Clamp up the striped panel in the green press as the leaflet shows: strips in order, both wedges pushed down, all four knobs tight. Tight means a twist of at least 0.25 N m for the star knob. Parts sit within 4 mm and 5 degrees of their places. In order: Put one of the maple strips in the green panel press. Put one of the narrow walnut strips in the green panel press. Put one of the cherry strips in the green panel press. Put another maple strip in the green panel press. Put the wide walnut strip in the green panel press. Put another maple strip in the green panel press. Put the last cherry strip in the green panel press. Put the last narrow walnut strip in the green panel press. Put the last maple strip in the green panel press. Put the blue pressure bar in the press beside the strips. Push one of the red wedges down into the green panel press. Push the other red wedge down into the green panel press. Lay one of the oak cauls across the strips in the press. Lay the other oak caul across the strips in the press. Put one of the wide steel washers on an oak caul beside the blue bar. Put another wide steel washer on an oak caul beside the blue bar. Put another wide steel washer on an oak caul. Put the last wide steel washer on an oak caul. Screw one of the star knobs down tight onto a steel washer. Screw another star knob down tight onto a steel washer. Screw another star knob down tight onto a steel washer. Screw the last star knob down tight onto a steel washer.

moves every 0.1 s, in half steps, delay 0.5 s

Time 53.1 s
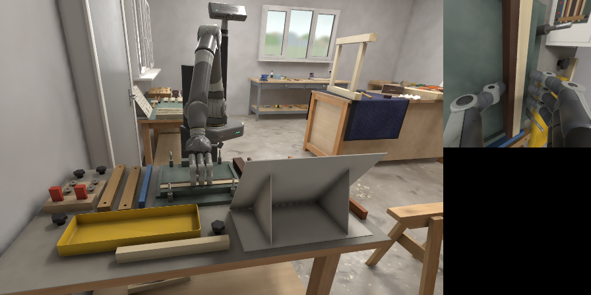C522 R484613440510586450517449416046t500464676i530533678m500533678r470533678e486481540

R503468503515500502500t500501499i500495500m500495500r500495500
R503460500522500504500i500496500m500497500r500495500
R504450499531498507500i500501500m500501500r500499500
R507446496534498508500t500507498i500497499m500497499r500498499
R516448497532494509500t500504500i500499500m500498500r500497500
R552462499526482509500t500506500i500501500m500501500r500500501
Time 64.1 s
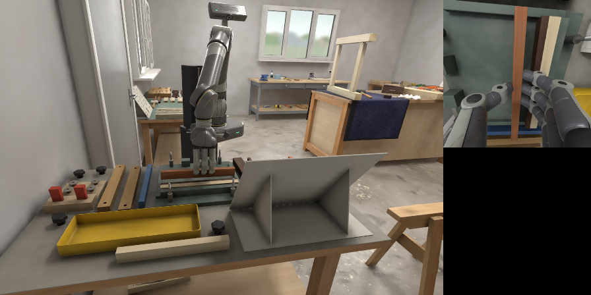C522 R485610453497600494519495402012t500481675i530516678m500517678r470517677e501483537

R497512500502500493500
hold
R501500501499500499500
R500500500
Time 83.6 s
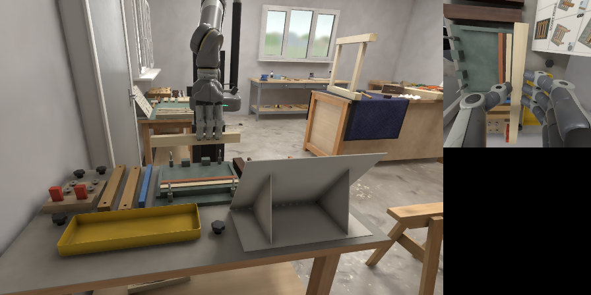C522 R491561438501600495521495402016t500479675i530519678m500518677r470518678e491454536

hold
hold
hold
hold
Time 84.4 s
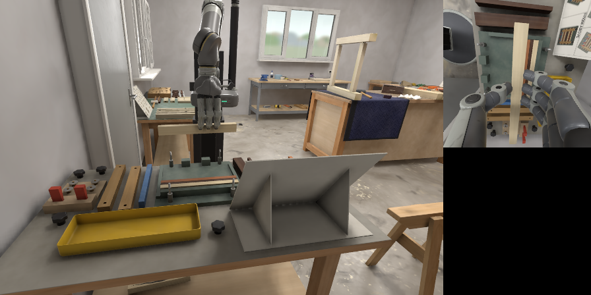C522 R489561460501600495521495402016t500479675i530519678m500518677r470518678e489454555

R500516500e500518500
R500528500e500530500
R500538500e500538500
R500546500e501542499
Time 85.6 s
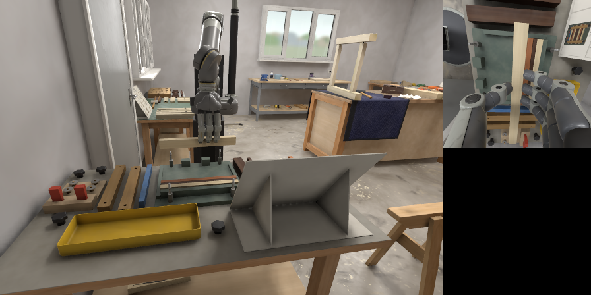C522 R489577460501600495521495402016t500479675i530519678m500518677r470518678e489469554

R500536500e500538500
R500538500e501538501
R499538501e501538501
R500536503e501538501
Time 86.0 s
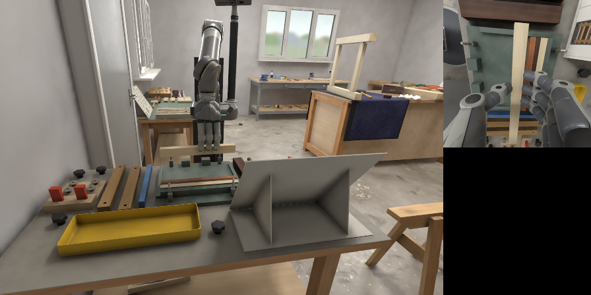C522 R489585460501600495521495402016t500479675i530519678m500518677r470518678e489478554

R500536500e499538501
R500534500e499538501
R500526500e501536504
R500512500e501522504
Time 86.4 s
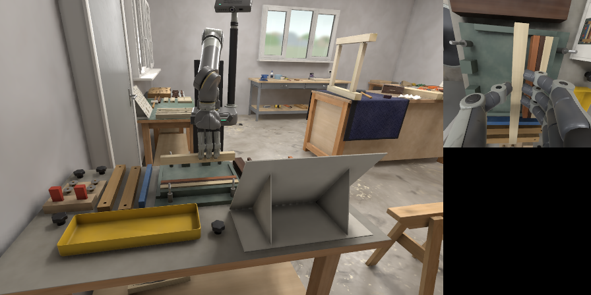C522 R489594460501600495521495402016t500479675i530519678m500518677r470518678e489487554

hold
hold
hold
hold
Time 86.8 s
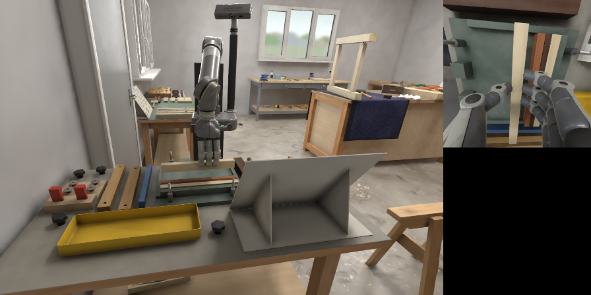C522 R489602460501600495521495402016t500479675i530519678m500518677r470518678e489495555

hold
R499520499500500506500
R497540497500500508500
R499540499498500507500
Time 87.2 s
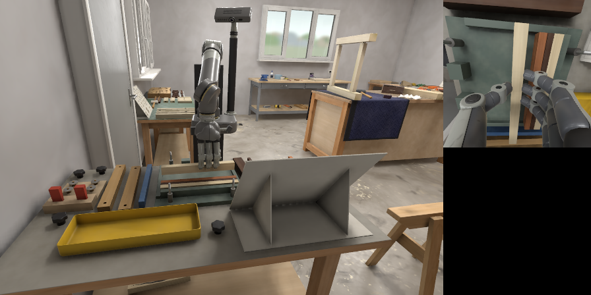C522 R489603460501600495521495402016t500479675i530519678m500518677r470518678e489496555

R499526501498500504500
R503514503500500503500
R507510502
R503510500500500494500
R497512500502500490500
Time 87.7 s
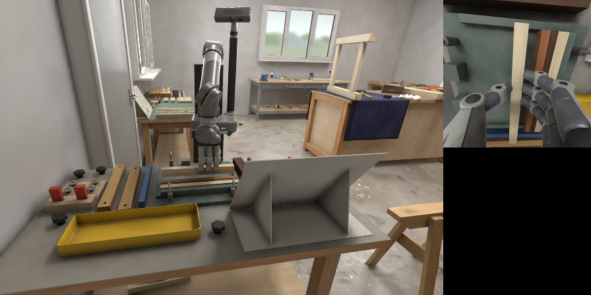C522 R489610459497600495521495402016t500479675i530519678m500518677r470518678e491498553

hold
R501502499500500497500
hold
hold
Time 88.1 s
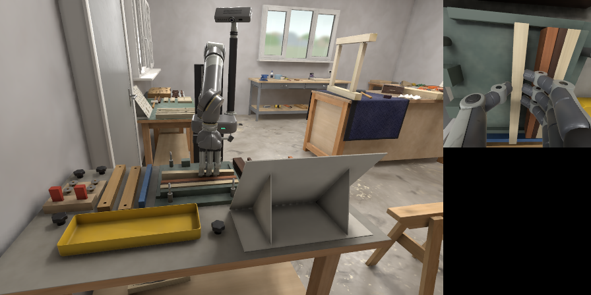C522 R490612460497600495521496402016t500479675i530519678m500518677r470518678e491499552

R500502503t500518493i500488496m500491497r500489496
R498502504497500500500t500506498i500496499m500497499r500496499
R490500506490500498500t500499500i500501500m500501500r500501500
R481500506483502496500t500498500i500502500m500502500r500502500
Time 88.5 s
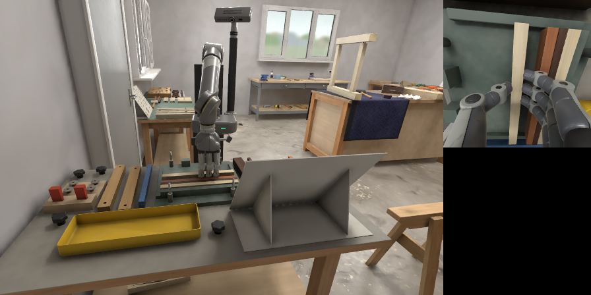C522 R490613460501600496521495402016t500479675i530519678m500518677r470518678e490500551

R473498505476502494500t500497500i500503500m500503500r500503500
R468498507473500494500t500496500i500504500m500504500r500504500
R473496508472500496500t500488500i500512500m500512500r500513500
R474496507473502494500t500487500i500513500m500513500r500514500
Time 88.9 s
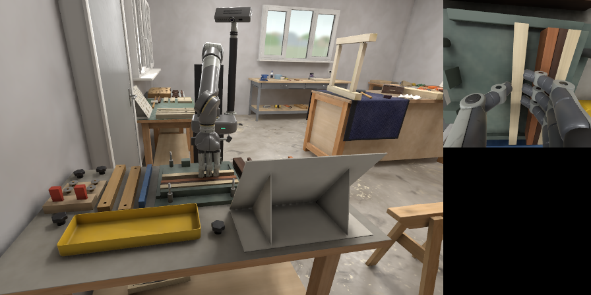C522 R489613460501600493521493402018t500478676i530519678m500519677r470518678e489498553

R479496500479502495500r500510500
R485498492485502498500
R498498477
R506500465
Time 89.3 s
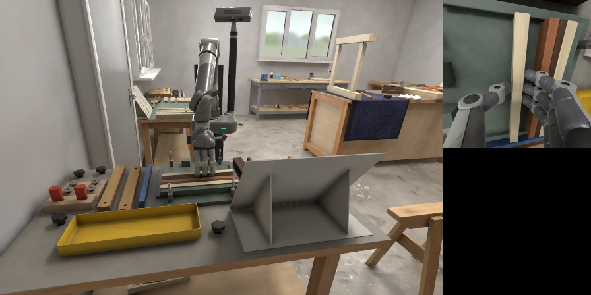C522 R484613461505597476520475405026t500474676i530524678m500524678r470523678e484491561

R507500456
R508500458
R508500466
R504500475
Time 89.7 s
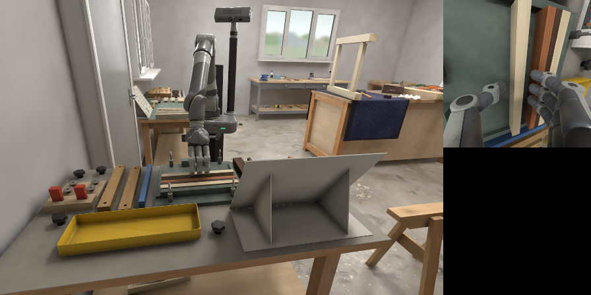C522 R480612460507592462518461409049t500463676i530535678m500535678r470535678e480489564

R502500485
R502500496
hold
hold
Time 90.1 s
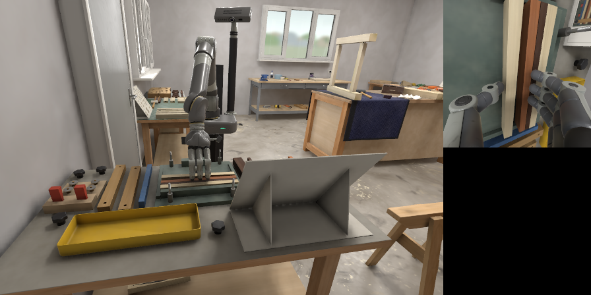C522 R482612451507592462518462409050t500462676i530535678m500535678r470535678e481493558

hold
R500480503t500502500i500498500r500499500
R501462507500502500500t500505499i500496499m500498500r500497499
R513462512503512500500t500509498i500495499m500496500r500495499
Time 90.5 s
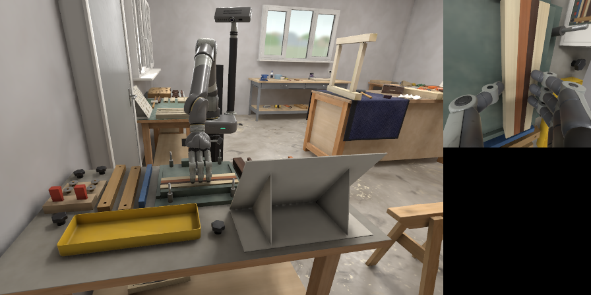C522 R483612448507592462518461409051t500462676i530535678m500535678r470535678e482494557

R532472515506526500500t500500501i500501500m500499500r500501500
R549484516510538502500t500498501r500502501
R558494520511548501500
R564500524513554499500t500498500i500501500r500501500
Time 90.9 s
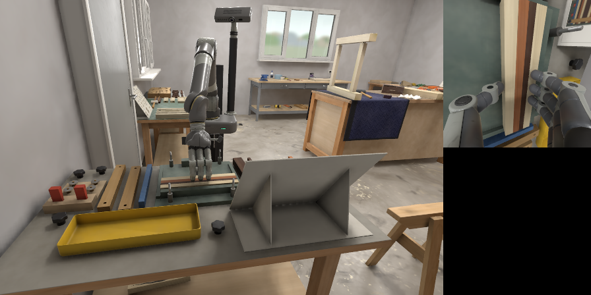C522 R483607449507592462516461409047t500464675i530533678m500534678r470533678e482492559

R572504527514562498500
R578504527516566497500
R579502529516566494500
R576502529515566492500
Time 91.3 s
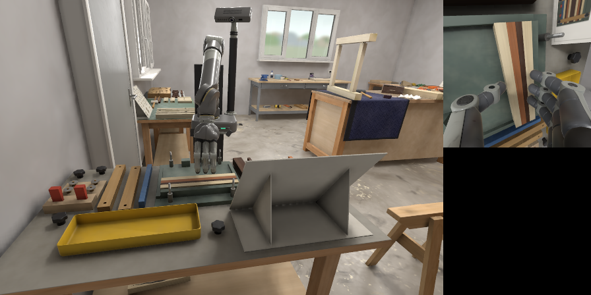C522 R494604454496595468486468406046t500464676i530534678m500534678r470535678e495491562

R576502529513566491500
R576502529511566488500
R575502530509566486500
R564502526508556488500
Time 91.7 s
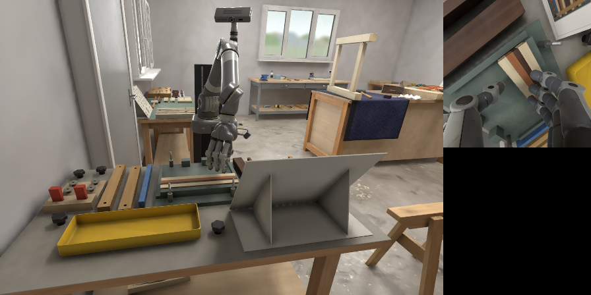C522 R508604459489598482446478419047t500463676i530534678m500534678r470535678e510496562

R547502517505540490500
R528500510502526493500
R514500506502514496500
R508500503501508499500
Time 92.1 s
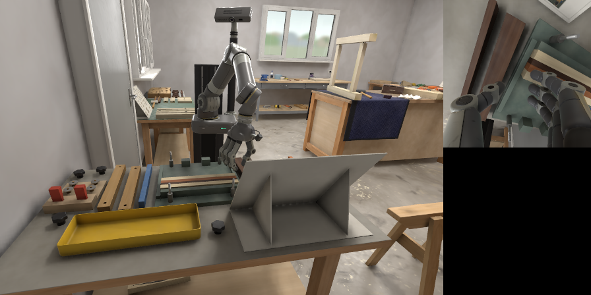C522 R525605466492600495411490456047t500463676i530534678m500534678r470535678e520501561

R506500500
hold
hold
hold
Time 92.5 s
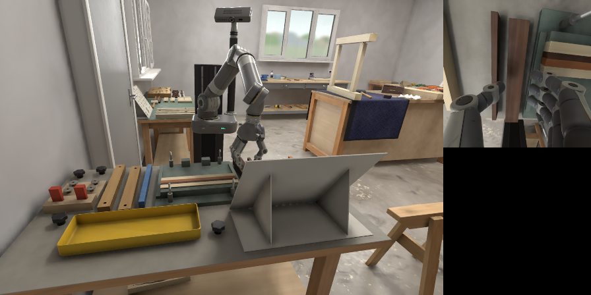C522 R533605470496600499403496478047t500463676i530534678m500534678r470535678e522502562

hold
R499522501
R497544500500498497500
R497548500
R497538500
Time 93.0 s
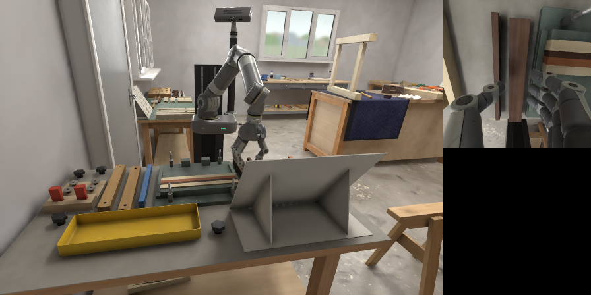C522 R533605469496600499402496479047t500463676i530534678m500534678r470535678e523502562

R500526500
R501518501
R501512501
R503510500
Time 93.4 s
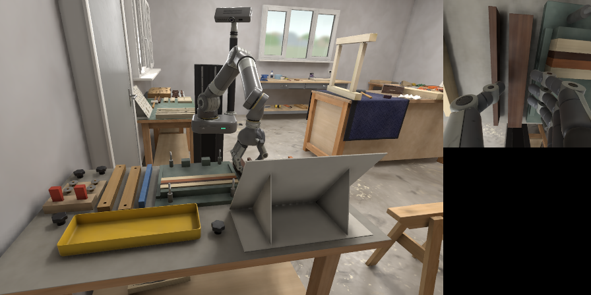C522 R533613469497600500403497478047t500463676i530534678m500534678r470535678e523504560

hold
R500502500
Rm500500501
hold
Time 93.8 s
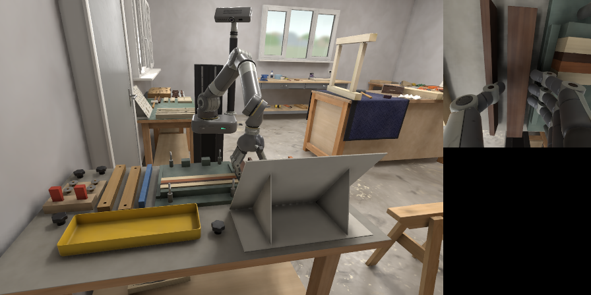C522 R533617470497600500403497478047t500463676i530534678m500534678r470535678e524506559

Rt500504500i500496500m500496500r500496500
Rt500505500i500495500m500494500
Rt500505500i500499500r500501500
Rt500501500i500499500m500499500r500500501
Rt500509497i500495498m500495498r500495499
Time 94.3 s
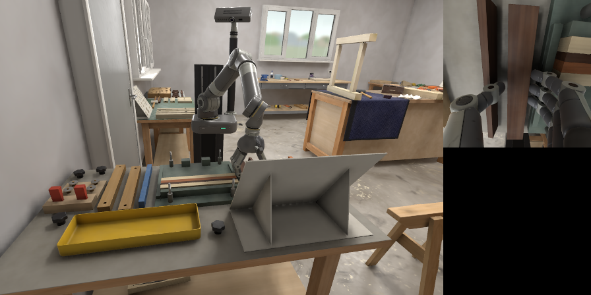C522 R533618470497600500403497478048t500463676i530535678m500535678r470534678e524506558

Rt500519494i500489497m500489497r500489497
Rt500526491i500485496m500485496r500486496
Rt500524491
Rt500525491i500486497m500485496r500486497
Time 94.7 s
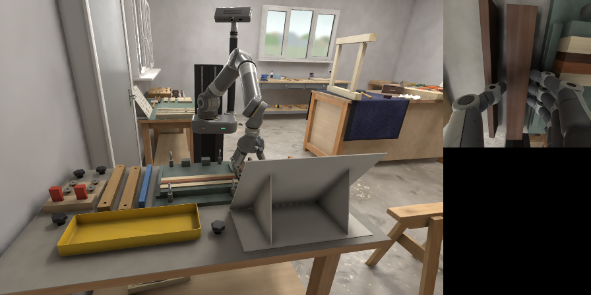C522 R533618470497600499403497478041t500467676i530532678m500531679r470533678e524506558

Rt500524492r500487497
Rt500523492m500486496
R500494500
R500470500t500525491i500486496m500485496r500486496
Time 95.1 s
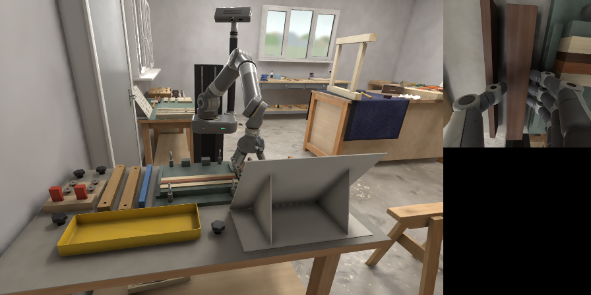C522 R533618470497600500403497478038t500469675i530530677m500530678r470531678e524506558

R500440500
R500410500
R494396500501498501500
R477398499501482501500e479470521
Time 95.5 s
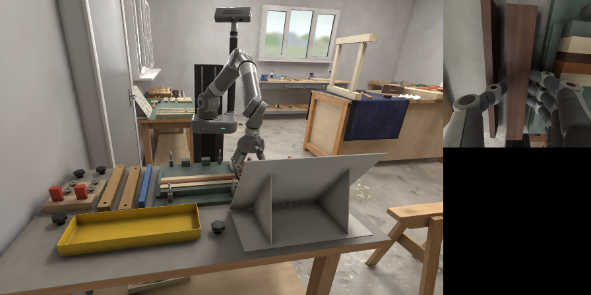C522 R533618470497600499403497478038t500469675i530530678m500530678r470531678e524506558

R457416500500464500500e466470516
R438456499501448499500e456474507
R424494498501436499500
R421512498500432500500
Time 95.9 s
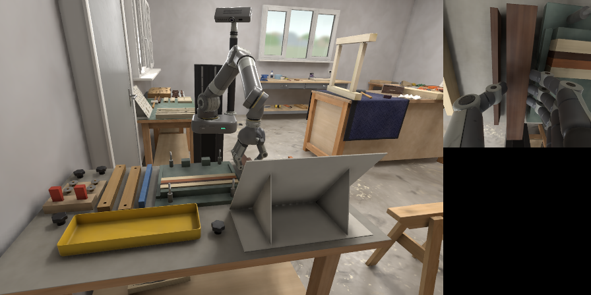C522 R533600469497600499403497477038t500469675i530530678m500530678r470530678e521500563

R419516500501432501500
R421514501501432501500
R419516500500432500500
R419514500500432500500
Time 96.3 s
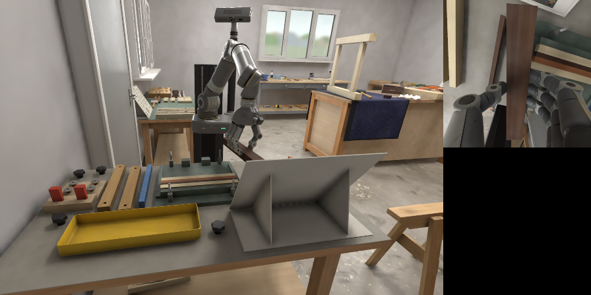C522 R523589469498600498415497448038t500469675i530530678m500530678r470530678e512494565

R419514500500432500500
R426516499501436499500
R432518499500442500500
R453524499500460500500
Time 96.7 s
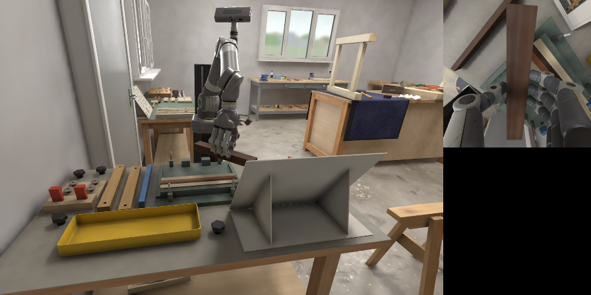C522 R502594469499600497459497409038t500469675i530530678m500530678r470530678e502491564

R477530502500480500500
R492524500499492501500
R494512500499496501500
R496504501
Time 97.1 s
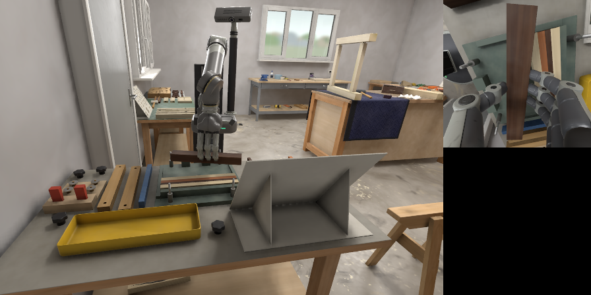C522 R486598468501600497508497400038t500469675i530530678m500530678r470530678e492491562

hold
hold
hold
hold
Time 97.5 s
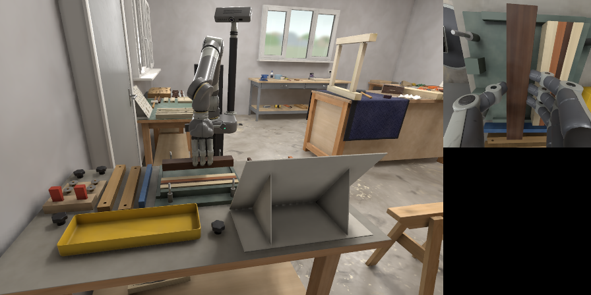C522 R482603468501600497518497402038t500469675i530530678m500530678r470530678e490492560

R499516499500500506500
R499534499498498510500
R501534499500498508500
R501522501
R504512502
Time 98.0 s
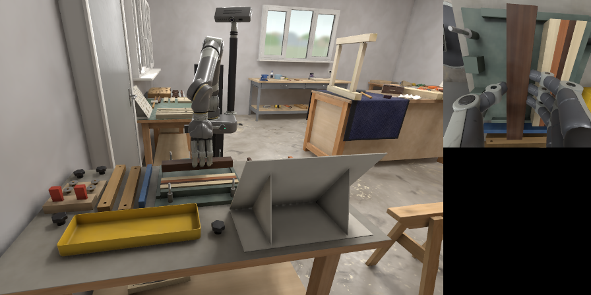C522 R482604468501600497519497402038t500469675i530530678m500530678r470530678e490492559

R506508500
R503510500499500496500
R499512501500500492500
R496508501502500493500
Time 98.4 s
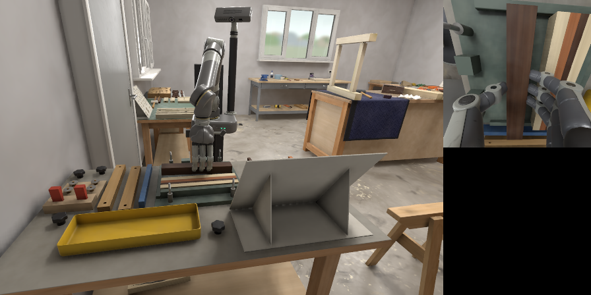C522 R482610468496600497520498402038t500469675i530530678m500530678r470530678e492494557

hold
hold
hold
hold
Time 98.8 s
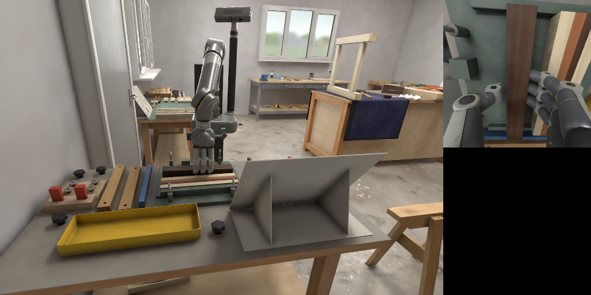C522 R483613468499600497520497402038t500469675i530530678m500530678r470530678e491495556

R501500501t500513496i500493498m500492498r500493498
R500500503497500500500t500499500i500499500m500499500r500499500
R496498504490500498500t500499500i500501500m500501500r500501500
R491496505482500495500t500498500i500503500m500503500r500503500
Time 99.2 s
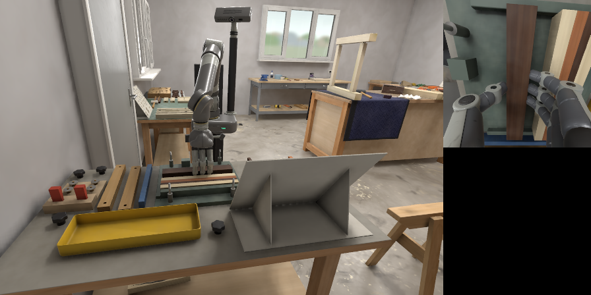C522 R482614468500600497520497402038t500469675i530530678m500530678r470530678e490495556

R487496506476500494500t500497500i500504500m500504500r500504500
R486496505473500494500t500494500i500505500m500505500r500505500
R487496503473500494500i500504500r500504500
R489496499475500496500
R494496490482500498500r500501500
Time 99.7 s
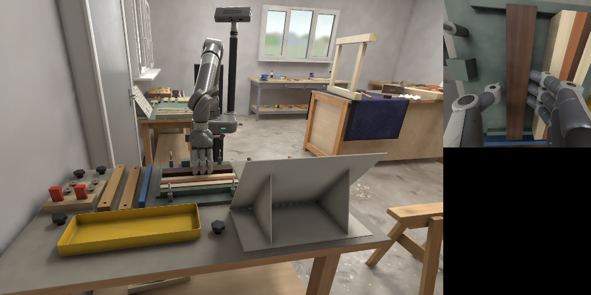C522 R482613469502600492520492402042t500467675i530532678m500532678r470532678e489492559

R501498477492500500500
R506500465497500500500
R507500459t500500501
R506500465
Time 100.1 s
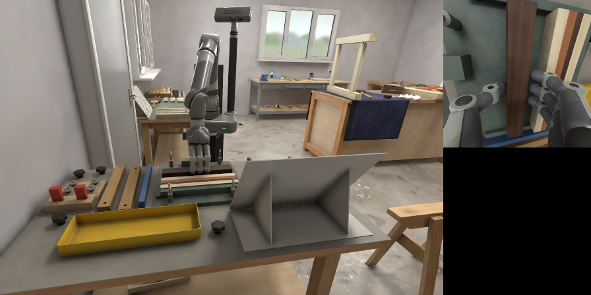C522 R479612469506595470519470407052t500462675i530537678m500537678r470537678e484487567

R506500473
R504500486
R502502496
hold
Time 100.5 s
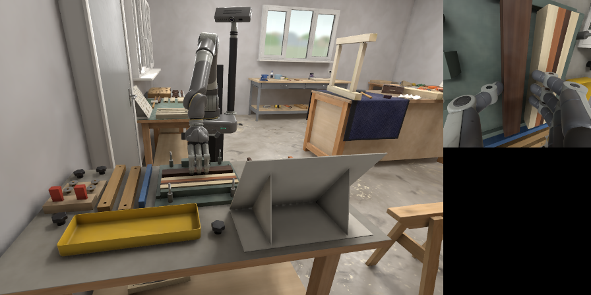C522 R480612463507594467519466408054t500460675i530538678m500537678r470537678e484489564

Rt500502500
hold
Rt500502499
R500496500i500496500m500495500r500496500
